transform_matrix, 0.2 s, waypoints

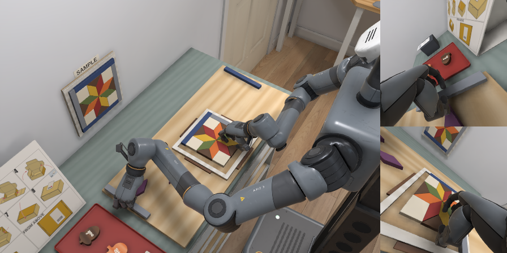R 405 21 52, 0 -3 -100, 97 -23 1, 18, tips 17 23 107, 26 70 109, 6 44 75, -13 40 66. L 616 422 36, -1 0 -100, 8 -100 0, 7, tips 17 -29 107, 25 -60 109, 6 -44 69, -13 -41 60. Camera 133 831 1181, 31 -55 -77, -86 -50 1
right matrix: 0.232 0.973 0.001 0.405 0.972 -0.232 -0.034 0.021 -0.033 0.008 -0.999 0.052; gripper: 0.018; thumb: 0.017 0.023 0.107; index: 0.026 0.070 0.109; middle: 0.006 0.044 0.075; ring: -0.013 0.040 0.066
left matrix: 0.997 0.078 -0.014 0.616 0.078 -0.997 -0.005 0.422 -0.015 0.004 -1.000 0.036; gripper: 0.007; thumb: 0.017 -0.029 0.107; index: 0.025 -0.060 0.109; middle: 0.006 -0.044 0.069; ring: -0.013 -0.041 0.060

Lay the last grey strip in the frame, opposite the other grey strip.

right matrix: -0.024 1.000 0.005 0.429 0.999 0.024 -0.027 -0.046 -0.028 0.004 -1.000 0.060; gripper: 0.016; index: 0.026 0.068 0.109; middle: 0.006 0.043 0.074
left matrix: 0.993 -0.115 -0.013 0.609 -0.115 -0.993 -0.003 0.404 -0.013 0.005 -1.000 0.066; gripper: 0.000; thumb: 0.018 -0.032 0.106; index: 0.025 -0.057 0.107; middle: 0.006 -0.044 0.066; ring: -0.013 -0.042 0.058
